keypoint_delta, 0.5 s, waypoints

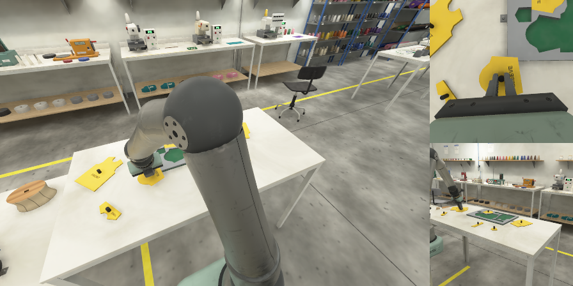R -273 552 435, -19 92 34, 88 0 48, 13. Base. Camera 631, 0 66 75, 100 0 0

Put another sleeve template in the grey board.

R549502642522501513502501496
